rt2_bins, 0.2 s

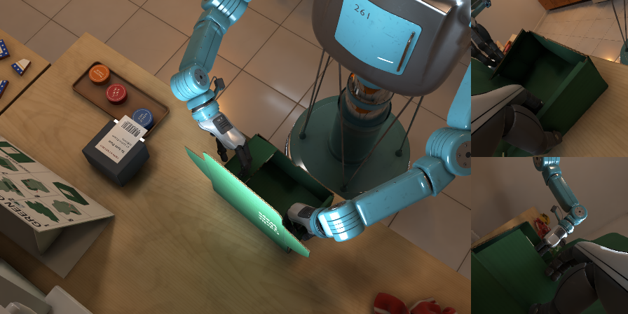R 556 -102 112, 27 28 -92, 11 94 31, 50, tips 15 14 124, 21 78 125, 4 79 125. L 581 116 33, 18 13 -97, 10 98 15, 6, tips 15 -38 124, 21 -58 124, 4 -58 124. Base. Camera 992 265 1382, -32 -27 -91, -60 80 -2

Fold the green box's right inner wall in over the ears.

0 131 125 123 102 133 131 120 128 128 128 128 129 129 128 128 128 128 128 128 128 128 128 255 129 127 127 128 129 128 128 128 128 128 128 128
